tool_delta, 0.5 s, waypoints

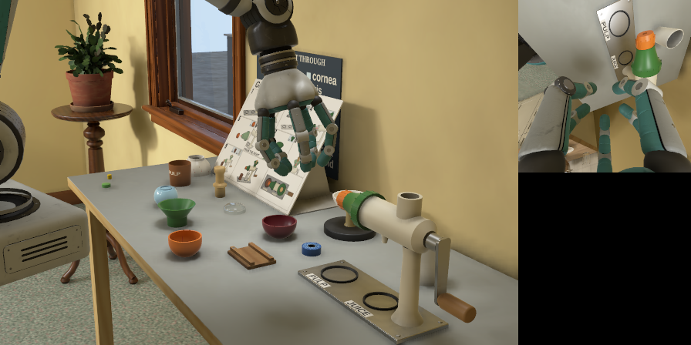R 68 278 1005, 23 95 -22, 66 -31 -68, 50, tips 0 -33 146, 31 -10 147, 19 27 147, -19 27 147, -32 -10 147. Base. Camera 532, 0 28 96, 100 0 0

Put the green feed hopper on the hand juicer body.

R495302496485511448501t500500500i500500500m500501500r500500500l500500500 B500500500
